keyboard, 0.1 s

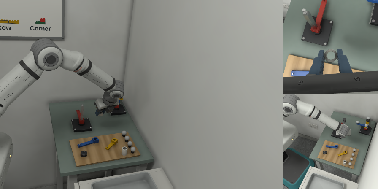R -98 829 1236, -31 87 38, 77 0 63, 26. Camera 968, 7 49 87, 99 -14 0

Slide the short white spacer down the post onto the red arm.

> a19 r11 w9 q3 x26
